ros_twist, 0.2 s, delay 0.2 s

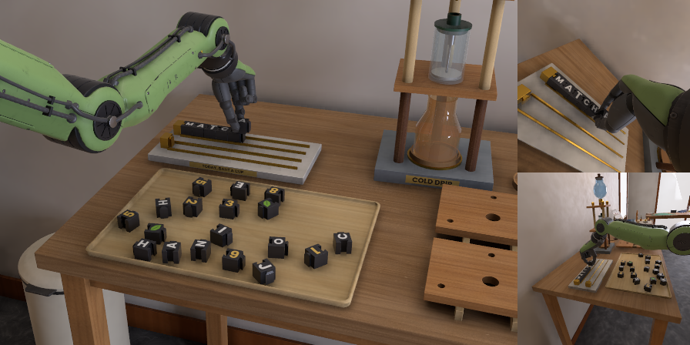R 728 -173 68, 4 -19 -98, 97 23 0, 9, tips 15 30 124, 17 63 126, 6 44 63, -10 42 57. Base. Camera -246 -778 596, 76 44 -49, 50 -87 0

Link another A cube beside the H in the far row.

twist: {linear: {x: 0.001, y: -0.004, z: -0.002}, angular: {x: 0.00, y: 0.00, z: 0.00}}
gripper: {position: 0.000}
thumb: {thumb_x: 0.000, thumb_y: 0.000, thumb_z: 0.000}
index: {index_x: 0.000, index_y: 0.000, index_z: 0.000}
middle: {middle_x: 0.000, middle_y: 0.000, middle_z: 0.000}
ring: {ring_x: 0.000, ring_y: 0.000, ring_z: 0.000}
cmd_vel: {linear: {x: 0.000, y: 0.000}, angular: {z: 0.00}}
